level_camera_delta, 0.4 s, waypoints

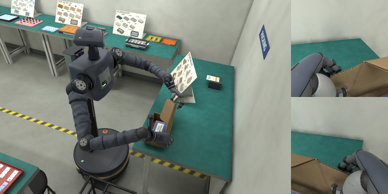R 171 996 808, 24 77 60, 95 -5 -31, 22, tips 15 28 124, 21 65 126, 4 66 125, -13 67 121, -27 69 109. L 264 997 1083, -16 76 -62, -95 5 31, 20, tips 16 -30 123, 21 -64 125, 4 -67 125, -13 -65 122, -28 -67 109. Base. Camera 1956, 3 65 76, 100 -5 0

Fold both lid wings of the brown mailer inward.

R504504512500500500490t501507498i500495498m500497499r500496500l500495500 L496505488500500500483t500491498i500506498m500504499r500502500l500502500 B500500500
